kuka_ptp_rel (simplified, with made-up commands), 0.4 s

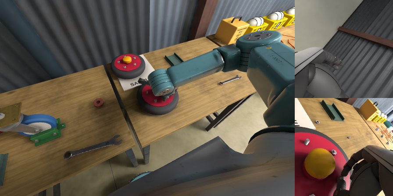R joints 85 46 -105 123 50 -107 147, 411 -272 55, 0 0 -100, 38 -93 0, 2, tips 18 34 106, 20 59 108, 6 44 72. L joints 32 99 21 133 34 -80 145, 434 438 631, 100 -9 2, -8 -96 -26, 96, tips 15 12 123, 21 -106 124, 4 -106 125. Torso joints 309. Base. Head -25 54. Camera 134 -31 535, 53 -25 -81, -42 -91 0

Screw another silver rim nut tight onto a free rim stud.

R: PTP_REL {A1 -0.75, A2 -0.31, A3 1.11, A4 -0.92, A5 0.96, A6 -0.76, A7 1.16}
R: GRIP(3.1)
R: SET_thumb({thumb_x -2.2, thumb_y -19.1, thumb_z 11.4})
R: SET_index({index_x -3.9, index_y 20.2, index_z 11.9})
R: SET_middle({middle_x 0.0, middle_y 0.1, middle_z 1.9})
L: PTP_REL {A1 -0.11, A2 0.12, A3 0.00, A4 0.03, A5 -0.02, A6 0.01, A7 0.16}
